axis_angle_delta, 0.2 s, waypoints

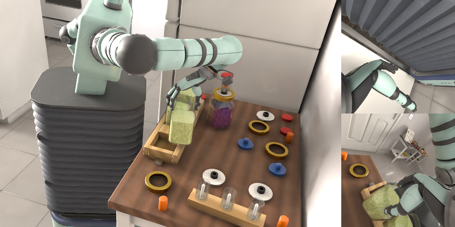R 310 -367 990, 0 0 -100, -100 -1 0, 59, tips 13 5 105, 18 77 105, 3 77 105. L 53 284 513, 0 0 -100, -65 76 0, 81, tips 13 10 103, 18 -89 104, 3 -89 105. Base. Camera 183 -1212 1521, 9 83 -55, 100 -5 8

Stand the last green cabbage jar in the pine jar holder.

right position: -2.9 0.0 0.1; rotation: -0.01 0.04 -1.00 6.8; gripper: 4.4; thumb: 0.2 2.9 -0.5; index: 0.0 -1.9 -0.1; middle: 0.0 -1.0 -0.1
left position: 0.0 0.1 0.0; rotation: -0.56 0.82 -0.04 0.1
base: 0.0 0.0 0.0
